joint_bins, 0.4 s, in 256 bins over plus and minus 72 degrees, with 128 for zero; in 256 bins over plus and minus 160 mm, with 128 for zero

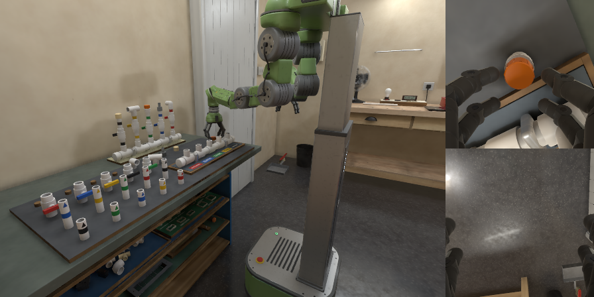R joints 62 -23 85 56 110 159 57, 261 -543 164, 0 0 -100, 99 -16 0, 126, tips 18 -74 147, 18 74 147, -18 74 147, -18 -74 147. L joints -25 2 67 28 40 -118 122, 519 -9 62, 0 0 -100, -55 -84 0, 42, tips 19 29 147, 18 -29 147, -18 -29 146, -18 29 146. Torso joints 726. Base. Camera -232 1053 417, 52 -80 -31, -84 -54 -2

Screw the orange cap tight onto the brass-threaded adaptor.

128 128 128 128 128 128 128 255 128 128 128 128 128 128 128 128 128 128 128 128 128 128 129 126 127 129 139 84 128 128 128 128 128 128 128 128 128 128 128 128 128 128 128 128
